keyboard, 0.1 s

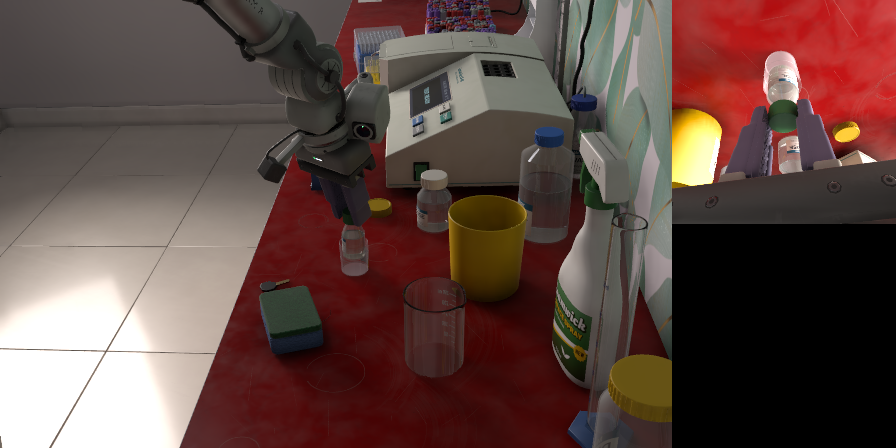R -8 496 942, 20 96 21, -73 0 69, 26. Camera 594, -3 48 88, 100 6 0

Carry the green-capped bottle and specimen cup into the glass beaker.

> f2 w1 x26
